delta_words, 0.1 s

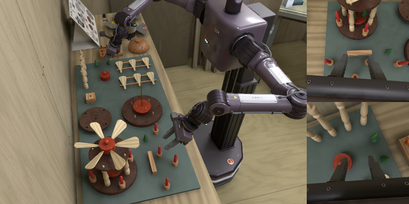R -287 1009 1321, -51 86 2, 5 1 100, 44. L 53 930 660, -61 79 -6, -10 0 100, 44. Base. Camera 1127, 0 72 69, 100 0 0

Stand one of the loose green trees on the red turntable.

R left 39 down 12 away 30 cw 7 L right 0 tipaway 0 B500500500
